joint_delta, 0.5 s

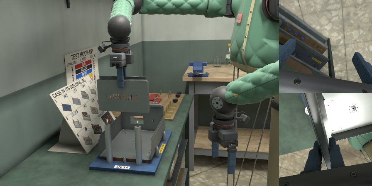R joints 94 10 -102 92 93 -78 -72, 738 184 325, 0 1 -100, -46 -89 -1, 15. L joints 85 83 -124 129 62 -61 54, 453 458 101, 0 0 -100, 0 100 0, 110. Torso joints 912. Base. Camera 871 1359 583, -16 -96 -24, -98 18 -4

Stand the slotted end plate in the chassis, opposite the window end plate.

R459472472462467535469485 L501501503502502497500500 T498 B500500500
